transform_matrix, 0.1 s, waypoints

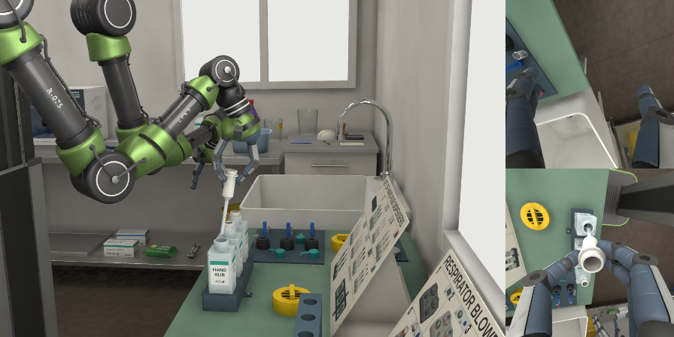R 408 135 318, -21 -5 -98, -96 -20 21, 18, tips 0 -18 145, 12 17 147, -12 17 146. L 231 626 165, 0 0 -100, -91 43 0, 126, tips 0 75 145, 12 -74 147, -12 -74 147. Base. Camera 667 -1071 592, -17 96 -20, 99 17 -2
right matrix: 0.201 -0.957 -0.207 0.408 -0.980 -0.196 -0.045 0.135 0.003 0.212 -0.977 0.318; gripper: 0.018; thumb: 0.000 -0.018 0.145; index: 0.012 0.017 0.147; middle: -0.012 0.017 0.146
left matrix: -0.425 -0.905 -0.001 0.231 -0.905 0.425 0.002 0.626 -0.001 0.002 -1.000 0.165; gripper: 0.126; thumb: 0.000 0.075 0.145; index: 0.012 -0.074 0.147; middle: -0.012 -0.074 0.147
base: 0.000 0.000 0.000

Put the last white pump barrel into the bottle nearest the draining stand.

right matrix: 0.201 -0.957 -0.207 0.402 -0.980 -0.196 -0.045 0.135 0.002 0.212 -0.977 0.278; gripper: 0.004; thumb: 0.000 -0.012 0.143; index: 0.012 0.012 0.145; middle: -0.012 0.013 0.145
left matrix: -0.425 -0.905 -0.001 0.231 -0.905 0.425 0.001 0.626 -0.001 0.001 -1.000 0.165
